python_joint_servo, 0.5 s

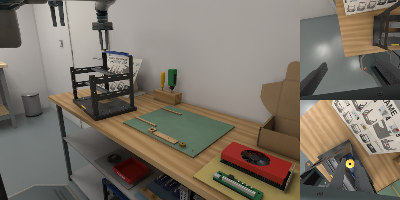R joints 97 -4 -98 66 -80 85 -157, 651 122 1146, 0 -1 -100, 71 -71 1, 22. L joints 108 68 -82 116 -72 109 -128, 472 400 1306, 0 0 -100, 0 -100 0, 128. Torso joints 868. Base. Camera -76 -1057 1219, 67 68 -31, 71 -70 0
right.servo_j([1.698, -0.064, -1.718, 1.149, -1.397, 1.486, -2.732])
right.gripper.move(0.022)
left.servo_j([1.892, 1.190, -1.428, 2.033, -1.256, 1.906, -2.236])
left.gripper.move(0.128)
torso.move(0.868)
base.move(0.000, 0.000, 0.000)

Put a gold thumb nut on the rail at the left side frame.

right.servo_j([1.707, -0.067, -1.747, 1.146, -1.374, 1.463, -2.436])
right.gripper.move(0.000)
left.servo_j([1.893, 1.189, -1.428, 2.032, -1.256, 1.907, -2.237])
